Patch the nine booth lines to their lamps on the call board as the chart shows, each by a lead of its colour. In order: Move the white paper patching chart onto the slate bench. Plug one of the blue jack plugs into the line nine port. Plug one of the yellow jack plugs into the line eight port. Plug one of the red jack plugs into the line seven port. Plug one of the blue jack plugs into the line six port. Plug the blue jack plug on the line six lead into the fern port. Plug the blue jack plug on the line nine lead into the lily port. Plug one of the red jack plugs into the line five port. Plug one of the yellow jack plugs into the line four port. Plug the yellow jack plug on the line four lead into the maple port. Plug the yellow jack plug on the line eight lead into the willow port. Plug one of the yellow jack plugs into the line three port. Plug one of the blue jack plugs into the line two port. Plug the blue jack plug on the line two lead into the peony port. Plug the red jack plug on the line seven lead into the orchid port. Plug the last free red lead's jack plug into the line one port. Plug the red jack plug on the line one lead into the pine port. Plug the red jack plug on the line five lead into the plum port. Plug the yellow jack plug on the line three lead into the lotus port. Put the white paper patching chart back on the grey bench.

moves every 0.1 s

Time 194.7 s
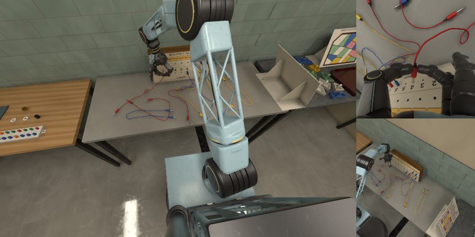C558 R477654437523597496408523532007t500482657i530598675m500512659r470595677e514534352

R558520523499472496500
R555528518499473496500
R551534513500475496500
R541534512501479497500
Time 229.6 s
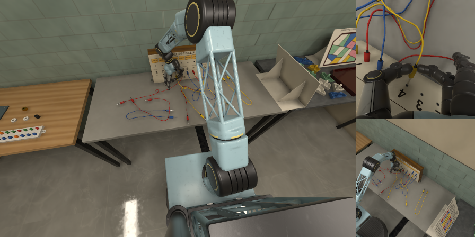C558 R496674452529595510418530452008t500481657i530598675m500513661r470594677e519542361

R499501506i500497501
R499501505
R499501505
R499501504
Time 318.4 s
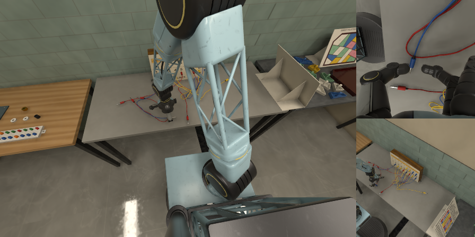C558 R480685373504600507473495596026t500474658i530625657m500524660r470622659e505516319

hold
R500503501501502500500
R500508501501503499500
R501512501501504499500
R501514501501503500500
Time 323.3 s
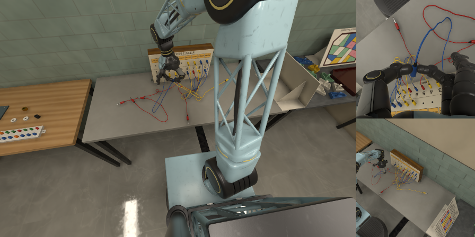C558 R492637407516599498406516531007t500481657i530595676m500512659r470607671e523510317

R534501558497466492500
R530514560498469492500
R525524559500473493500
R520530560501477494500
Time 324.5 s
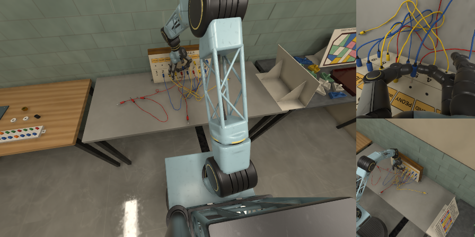C558 R507653453529595510409531473007t500481657i530595676m500512659r470607671e521532351

hold
hold
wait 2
R500500501t500511494m500480488
R500499503501499501500
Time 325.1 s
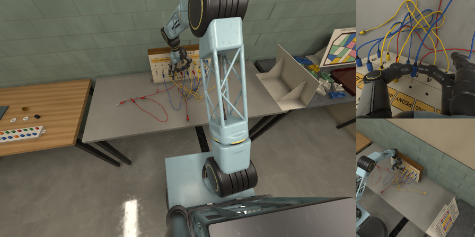C558 R507653453529595510409531473007t500481657i530595676m500512659r470607671e520532351

R499499505502499501500
R499499505
R499500506
R499501506
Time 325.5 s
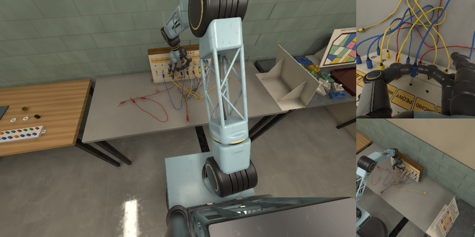C558 R507653456529595512409531472007t500481657i530595676m500512659r470607671e521533352

R500500505
R499501505
R499502505
R500502504
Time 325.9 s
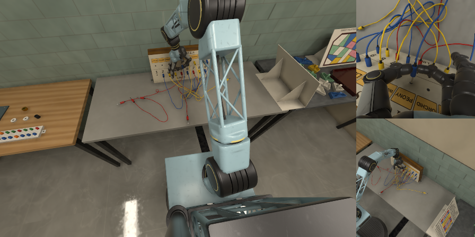C558 R506654458529595512409531472007t500481657i530595676m500512659r470607671e520534353

R500501504
R499499505
R499499506
R499499506500499501500
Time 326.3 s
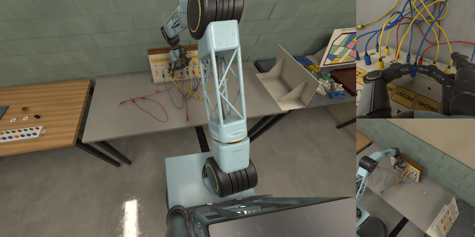C558 R506654460529595512409531473007t500481657i530595676m500512659r470607671e520535354

R499500506501499501500
R499500506
R499500506
hold
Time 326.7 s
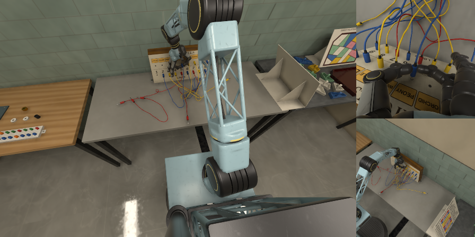C558 R506654462528595513409530472007t500481657i530595676m500512659r470607671e520536355

R500500502
hold
hold
R500500500t500507497m500489494
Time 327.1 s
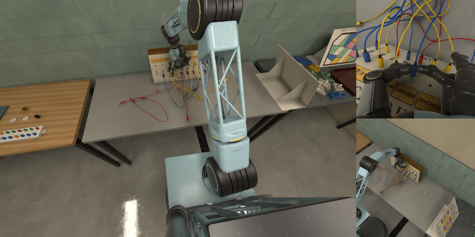C558 R506654462528595513409530472007t500481657i530595676m500512659r470607671e520536355

R501500499501499500500t500501500m500498500
R502501497503498501500t500499500m500501500
R502502496505497501500
R503503494506497502500t500499499m500500499
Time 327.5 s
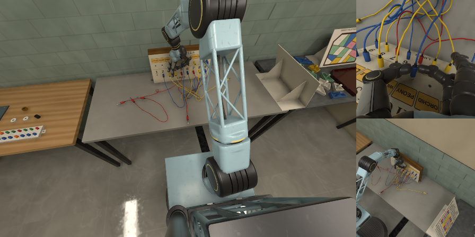C558 R506654461526595519409531471011t500480657i530595676m500514660r470607671e521534353

R503504494506498502500m500500499
Rt500496500m500503500
R500501498501499500500t500496500m500503500
Rm500503500
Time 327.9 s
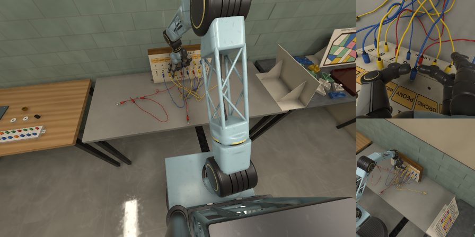C558 R507655460525594523409531471017t500476657i530595676m500516660r470607671e522531350

Rt500499500i500513493m500504500r500508494
Rt500504501i500530481m500498500r500518486
Rt500507501m500495500
Rm500495500
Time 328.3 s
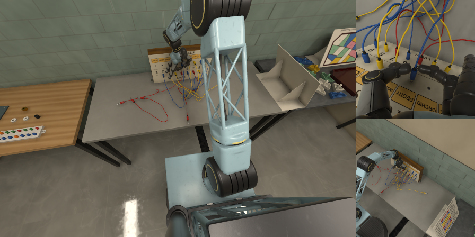C558 R507655460525594523409531471012t500479658i530622660m500515660r470622659e521531350

Rt500505500m500495500
R500500501t500499500m500499500
Rt500504497i500499501m500492496r500499501
Rt500509494i500495504m500484490r500495504
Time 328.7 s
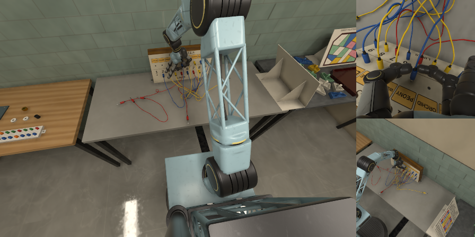C558 R507655460525594523409531471008t500481658i530624658m500513660r470624658e521531350

R500500500t500514491i500491507m500478485r500491507
Rt500513493i500492507m500480487r500492507
Rt500514493i500492506m500479487r500492506
Ri500492506r500492506
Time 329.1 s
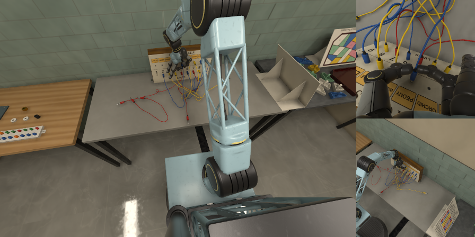C558 R507655460525594523410531471005t500483657i530614666m500511658r470614666e521531350

R500499501i500492506r500492505
R500499502i500492505r500492505
R499500504t500514493r500493505
R499500506i500498501r500492504
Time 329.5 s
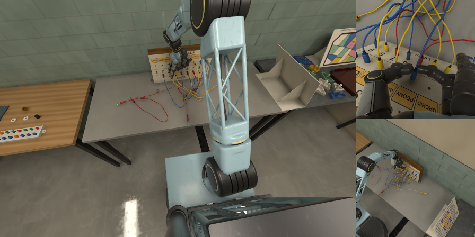C558 R507655460525594523410531471005t500483657i530605672m500511659r470606672e521531350

R499500508i500496502r500495503
R498499510i500495503m500478487r500500499
R498499511r500498501
R497500512
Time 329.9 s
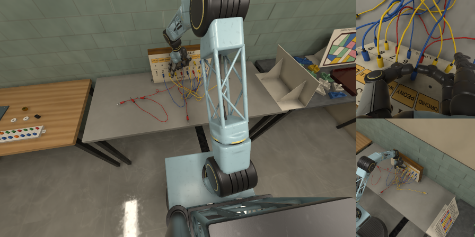C558 R506655463525594523410531470005t500483657i530601674m500511659r470601673e521532351

R498500511i500498501r500495502
R497499510501500501500
R498500511
R498500512501501500500i500499500r500497501
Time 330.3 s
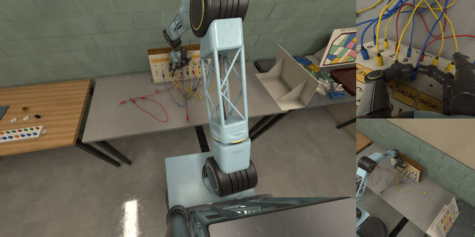C558 R506655464524594524409530470005t500483657i530599675m500512659r470597675e521533353

R497500514501501500500
R500502502500500500500
Ri500498501
hold
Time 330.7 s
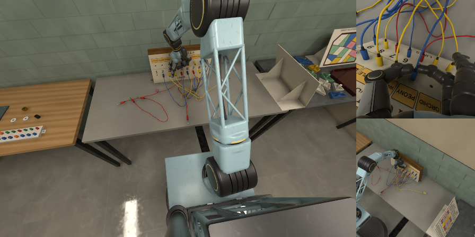C558 R507655463524594524410531470005t500483657i530598675m500511659r470595676e521532352

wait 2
Ri500498500
R499501503t500511494i500502498m500481489r500504499
R499501502t500502498i500515492m500494496r500514492
Rt500494500i500521487m500508500r500526484
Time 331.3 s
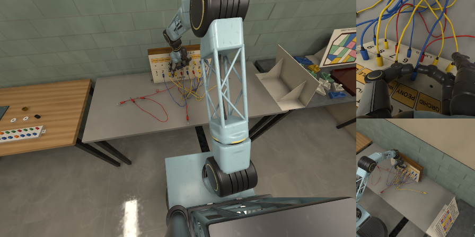C558 R506655463524594524410531470005t500483657i530599674m500511659r470599674e521533352

Rt500491501i500521486m500512501r500523485
Rt500491502i500515489m500514502r500518487
R500499499t500492502i500510492
R500493494500501500500t500494502i500506495m500503501
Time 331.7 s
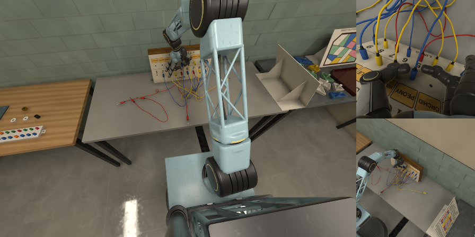C558 R506655464524594524410531471026t500475658i530622659m500524660r470623658e521533352

R499487487500504500500t500497500
R499481472499510501500t500501500
R500479457499518502500
R503481446499526503500t500502500
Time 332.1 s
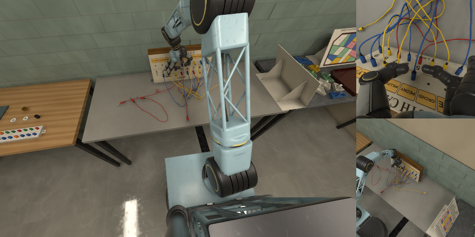C558 R506648453526595520406529483028t500473658i530624657m500524660r470624657e521526344

R505485440498532503500
R506492440498536504500
R507496442498537504500
R507499446499537504500
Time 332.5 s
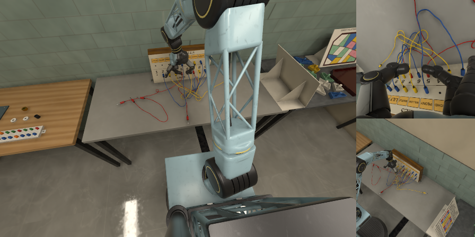C558 R508644428526596507407523530027t500474658i530624657m500524660r470625657e521517330

R507501450499537504500
R506504454500537503500
R506506458500537503500
R505509461501537503500
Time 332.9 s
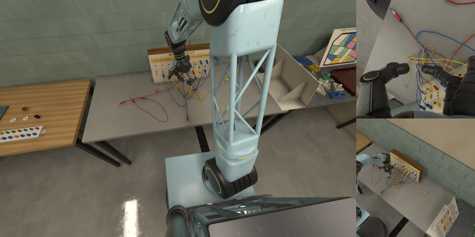C558 R510646409522598496434518573027t500474658i530624657m500524660r470625657e522512321

R505510464502537503500
R505512467503537503500
R504513470503537503500
R504516472503536502500
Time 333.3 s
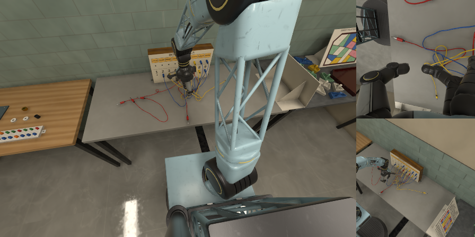C558 R512651394513599491480512597027t500474658i530624657m500524660r470625657e523509314

R504517474503536501500
R503519477504536501500
R504521479504536501500
R504523481504536500500
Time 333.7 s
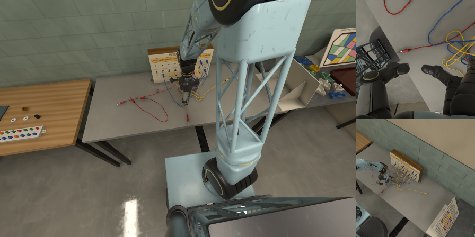C558 R513659385507599491532506594027t500474658i530624657m500524660r470625657e523508311

R503524483504536499500
R503525485504536498500
R503527486504535498500
R503528488503535498500
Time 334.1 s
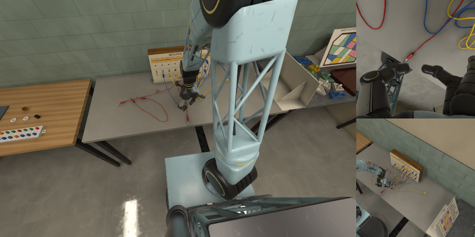C558 R514670378505600493575501566027t500474658i530624657m500524660r470625657e519509313

R503529490503534497500
R502528493503530497500
R501525495502525497500
R501519497501518498500
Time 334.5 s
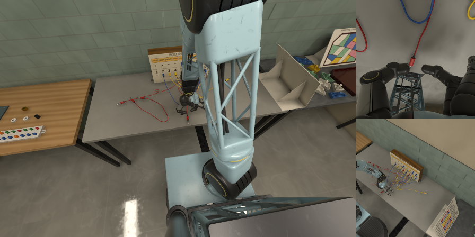C558 R515681375506600494596496527027t500474658i530624657m500524660r470625657e511514319

R501513498501511499500
R501506499501505500500
R500502500501502500500
hold
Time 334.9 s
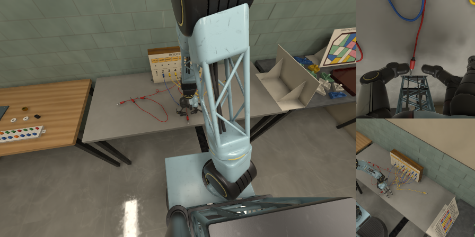C558 R515685374506600495599495516027t500474658i530624657m500524660r470625657e509516321

hold
hold
R500504499500498500500
R499508499499497500500
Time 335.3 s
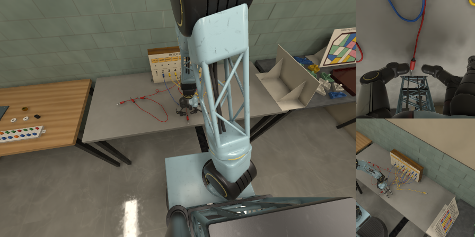C558 R515686375506600495598495517027t500474658i530624657m500524660r470625657e508516322

R499511499499496500500
R499512499499496500500
R499514498500497500500
R499513500
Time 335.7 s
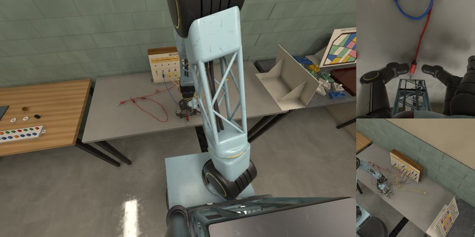C558 R515691374507600494597495522027t500474658i530624657m500524660r470625657e507519326

R500510500
R500506500
R500504500
R500503500
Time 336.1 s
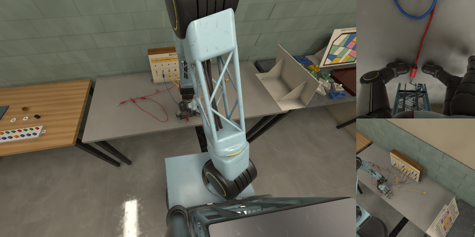C558 R515694374507600494597495522027t500474658i530624657m500524660r470625657e506521329

hold
hold
R501502500t500502501m500496500
Rt500504501m500495500
Rm500495500
